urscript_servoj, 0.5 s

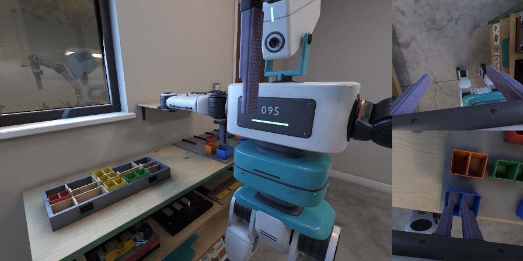R joints 88 84 89 134 -91 -93 -127, -184 -389 102, 1 -1 -100, -100 0 -1, 17. L joints 152 23 -124 79 -36 100 -136, 414 150 413, 0 0 -100, 0 -100 0, 128. Torso joints 385. Base. Camera 633 196 443, -69 -68 -26, -70 72 -2
servoj([1.5377, 1.4587, 1.5553, 2.3321, -1.5968, -1.6210, -2.2163]) # right
rq_move(222) # right
servoj([2.6600, 0.3933, -2.1636, 1.3840, -0.6207, 1.7465, -2.3757]) # left
rq_move(0) # left
set_torso([0.385])
set_base([0.000, 0.000, 0.0000])

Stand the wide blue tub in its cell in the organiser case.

servoj([1.5562, 1.4957, 1.5765, 2.3187, -1.5720, -1.5768, -2.2406]) # right
servoj([2.6609, 0.3929, -2.1636, 1.3850, -0.6214, 1.7459, -2.3752]) # left
set_base([0.000, 0.000, 0.0002])
